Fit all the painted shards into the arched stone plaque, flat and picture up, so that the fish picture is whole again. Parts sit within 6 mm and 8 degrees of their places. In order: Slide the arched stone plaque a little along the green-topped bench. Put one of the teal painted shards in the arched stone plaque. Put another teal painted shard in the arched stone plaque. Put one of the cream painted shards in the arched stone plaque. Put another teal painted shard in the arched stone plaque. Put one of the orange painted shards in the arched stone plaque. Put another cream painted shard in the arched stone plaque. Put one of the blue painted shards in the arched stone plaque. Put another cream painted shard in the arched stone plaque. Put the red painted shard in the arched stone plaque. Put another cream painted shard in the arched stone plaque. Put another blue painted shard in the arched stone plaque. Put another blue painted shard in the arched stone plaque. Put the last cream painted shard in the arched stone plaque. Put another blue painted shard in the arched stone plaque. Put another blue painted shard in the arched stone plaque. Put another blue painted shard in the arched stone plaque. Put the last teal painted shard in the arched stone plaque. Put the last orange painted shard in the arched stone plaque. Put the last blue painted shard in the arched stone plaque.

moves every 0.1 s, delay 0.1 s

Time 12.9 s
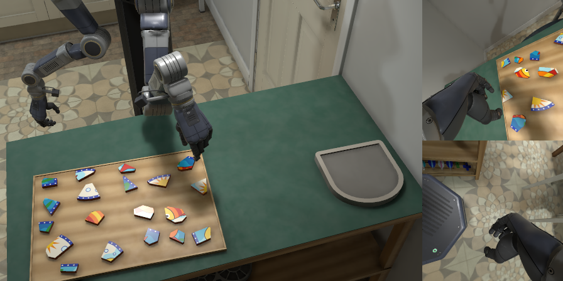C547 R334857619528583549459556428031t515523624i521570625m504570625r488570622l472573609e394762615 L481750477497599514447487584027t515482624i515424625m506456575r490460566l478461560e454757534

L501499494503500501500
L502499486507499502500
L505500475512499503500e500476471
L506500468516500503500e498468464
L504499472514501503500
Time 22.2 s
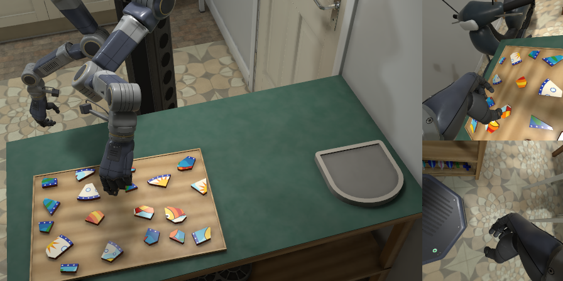C547 R334857619528583549459556428031t515523624i521570625m504570625r488570622l472573609e394762615 L438749450509599511532487594027t515482624i515424625m506456575r490460566l478461560e412731526

L542503511499495501500
L551506512499494501500
L557508513499493501500e519504489
L559510514499492501500e521503488
L558510514498493501500e525503488
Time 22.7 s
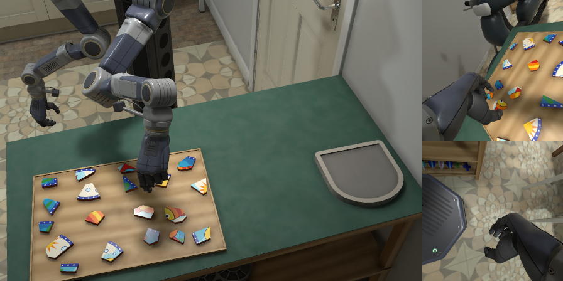C547 R334857619528583549459556428031t515523624i521570625m504570625r488570622l472573609e394762615 L461752455506599509523490597029t515484624i515423625m506456575r490460566l478461560e420733522

L558510513498493500500e528503488
L558510513498492500500e530501488
L558510514499492501500e532500488
L558510514499493501500e534499489
L558510514498493500500e536498490
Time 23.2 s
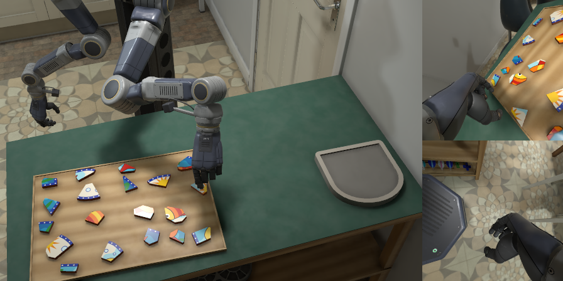C547 R334857619528583549459556428031t515523624i521570625m504570625r488570622l472573609e394762615 L493758462503600507509493599029t515484624i515423625m506456575r490460566l478461560e435734515

L558509513498493500500e537497492
L558509514498493500500e539496493
L558509514498493500500
L557509514498492500500
L557509514498492500500
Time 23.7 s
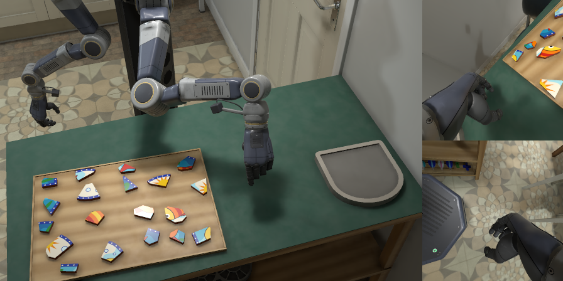C547 R334857619528583549459556428031t515523624i521570625m504570625r488570622l472573609e394762615 L525764469501600505496495600029t515484624i515423625m506456575r490460566l478461560e457732511

L557511514498493500500
L557512513498493500500e544489506
L554512513498493499500
L549510512498494499500
L536508509498495499500
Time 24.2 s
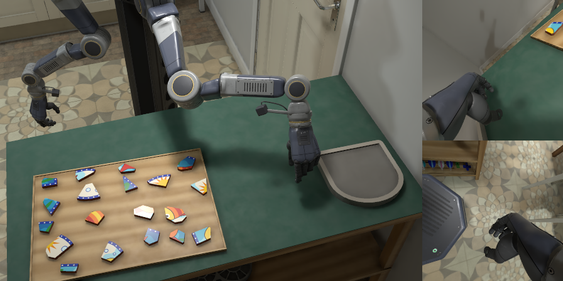C547 R335856619528583549459556428031t515523624i521570625m504570625r488570622l472573609e394762615 L556770475499600502483498598029t515484624i515423625m506456575r490460566l478461560e481727514

L522505505
L509503503499499500500
L503500502
hold
hold
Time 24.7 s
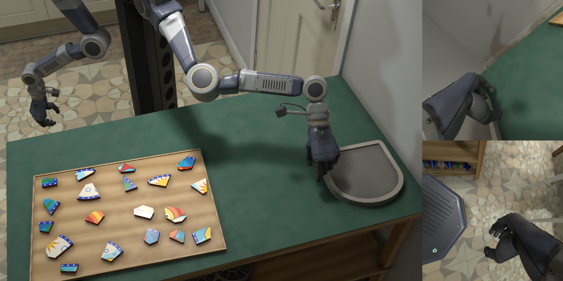C547 R334857619528583549459556428031t515523624i521570625m504570625r488570622l472573609e394762615 L568774478499600500478500598029t515484624i515423625m506456575r490460566l478461560e491725518

hold
hold
L499499501
L498499501
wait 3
B499501500
B495508501
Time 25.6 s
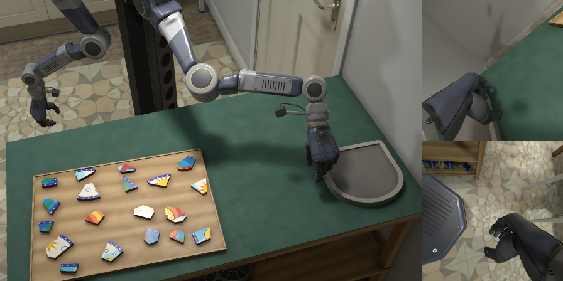C547 R335857619528583549459556428031t515523624i521570625m504570625r488570622l472573609e394762615 L567773478499600500478500598029t515484624i515423625m506456575r490460566l478461560e490726518

B488521503
L503501501500499500500 B483531504
L506503501 B482532504
B486523503
hold
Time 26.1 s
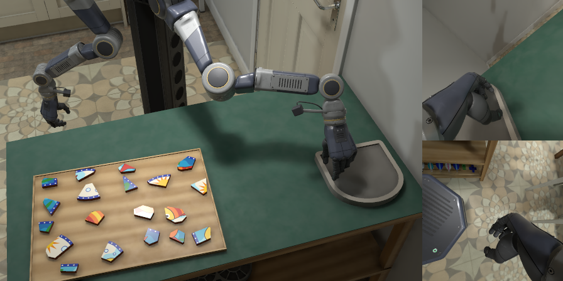C547 R348856618527583549460556428031t515523624i521570625m504570625r488570622l472573609e407762615 L582774479500600500476500597029t515484624i515423625m506456575r490460566l478461560e504726518

hold
hold
hold
hold
hold
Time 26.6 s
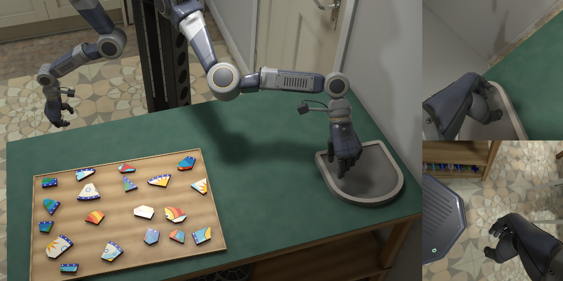C547 R349857618527582550460557428031t515523624i521570625m504570625r488570622l472573609e409762615 L583773480500600500476500597029t515484624i515423625m506456575r490460566l478461560e506726519

hold
hold
hold
hold
hold
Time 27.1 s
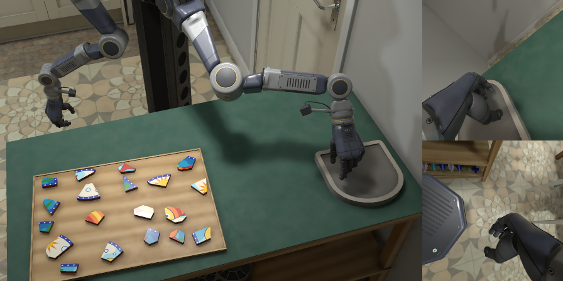C547 R350857618527583550460556428031t515523624i521570625m504570625r488570622l472573609e410762615 L584773480500600500476500597029t515484624i515423625m506456575r490460566l478461560e507726519

hold
hold
hold
L500500501
L501501501
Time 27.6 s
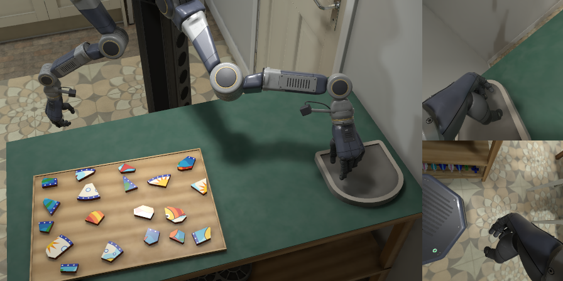C547 R350857618527583550460556428031t515523624i521570625m504570625r488570622l472573609e410762615 L585774480500600500476500597029t515484624i515423625m506456575r490460566l478461560e507726519

L501503502
L501503502500501500500
L501504501
L500504501
L499507501
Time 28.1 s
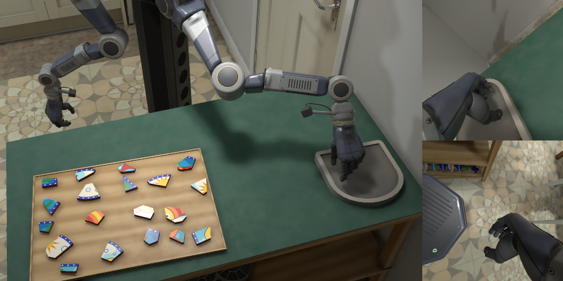C547 R350856618527583550460556428031t515523624i521570625m504570625r488570622l472573609e410762615 L585776480500600500477500597029t515484624i515423625m506456575r490460566l478461560e508726520

L499509501
L500507502
L500504502
hold
hold
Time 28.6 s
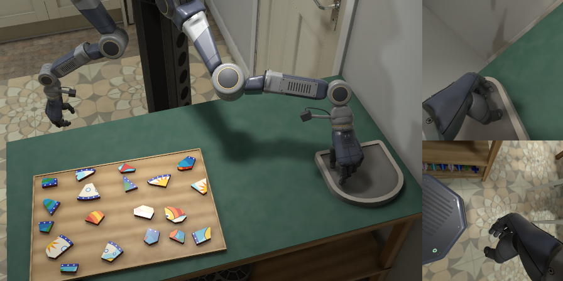C547 R350856618527583550460556428031t515523624i521570625m504570625r488570622l472573609e410762615 L585780480500600500477500597029t515484624i515423625m506456575r490460566l478461560e508728520

L500499501
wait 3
L499499501
hold
L499500501
L500501501
hold
L500501502
L500502502
hold
L499502501
Li499500500
hold
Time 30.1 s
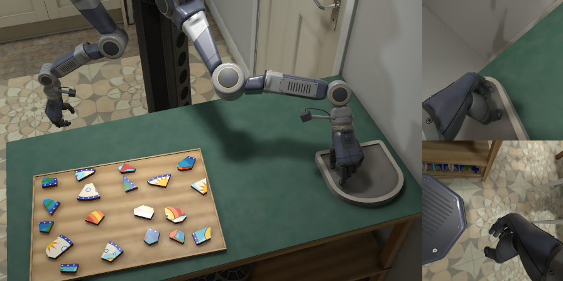C547 R350857618527583550460556428031t515523624i521570625m504570625r488570622l472573609e410762615 L585780480500600500477500597029t515484624i515423625m506456575r490460566l478461560e508728521

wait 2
L499501502
L499500502
L498500501
L496500500i500501501
L493500500
L490500499
L488501498i501501500
L489501498
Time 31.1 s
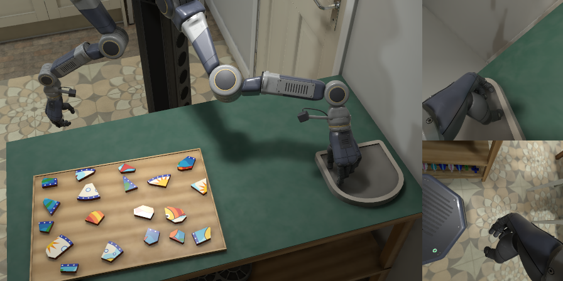C547 R350857618527583550460556428031t515523624i521570625m504570625r488570622l472573609e410762615 L583780479500600500477500597029t515484624i514422626m506456574r490460566l478461560e505729520

L488501498
L486501497
L484501496t503500500i502502499
L482501496t505501500
L482502495i503502500
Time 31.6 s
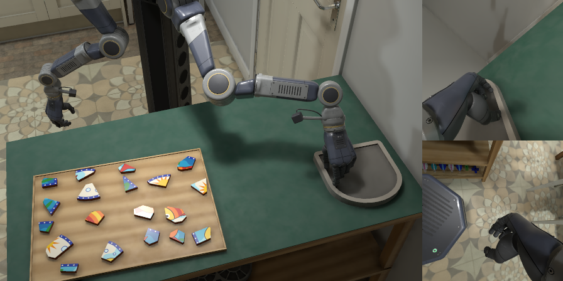C547 R350856618527583550460556428031t515523624i521570625m504570625r488570622l472573609e410762615 L580779479501600500475501597029t512483624i513422626m506456574r490460566l478461560e501731518

L483502495t506501501
Lt508501501i504502500
hold
L493502497t509501501i504502500
L496502498t509500501
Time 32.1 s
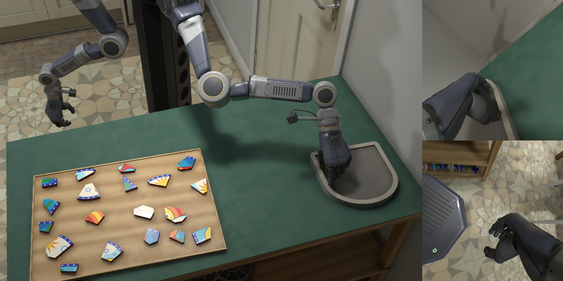C547 R350856618527583549460556428031t515523624i521570625m504570625r488570622l472573609e410762615 L577779479501600500475500597029t512484624i514423625m506456574r490460566l478461560e498732518

Lt509500501i503502501
Lt508499500
hold
L496503499i501501500
Lt506498500
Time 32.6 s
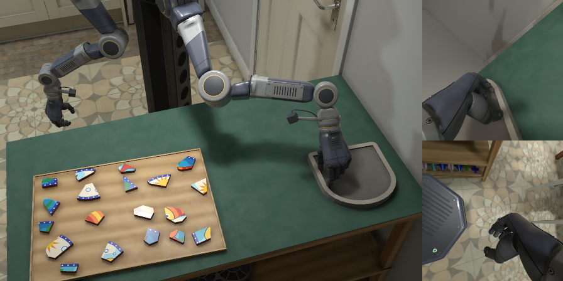C547 R350857618527583550460556428031t515523624i521570625m504570625r488570622l472573609e410762615 L577779478500600500476500597030t516485625i517424626m506456575r490460566l478461560e499732518

Li501500500
Li500499500
Lt504498499
Li499500500
Lt503498500i499500500
